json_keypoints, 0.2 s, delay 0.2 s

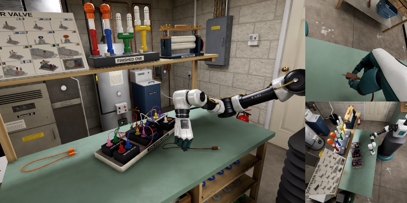R 446 -422 90, 0 -24 -97, 46 86 -21, 4, tips 16 32 124, 16 57 125, 7 44 64, -10 43 57, -22 42 51. Base. Camera 899 86 547, -49 -81 -32, -85 53 -6
{"arm": {"points": [446.0, -393.3, 206.9, 440.4, -431.7, 92.7, 451.3, -411.5, 87.8], "thumb": [16.0, 32.3, 123.9], "index": [15.9, 57.2, 125.3], "middle": [6.9, 44.5, 63.5], "ring": [-9.7, 42.9, 56.5], "little": [-21.8, 41.6, 51.5]}, "base": [0.0, 0.0, 0.000]}

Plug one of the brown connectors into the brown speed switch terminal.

{"arm": {"points": [444.1, -393.7, 207.5, 439.3, -430.6, 92.9, 448.6, -413.4, 88.8], "thumb": [16.6, 38.3, 122.2], "index": [16.9, 50.6, 123.3], "middle": [6.9, 44.5, 65.2], "ring": [-9.8, 42.9, 57.0], "little": [-21.2, 41.7, 52.0]}, "base": [15.8, 5.5, -0.058]}
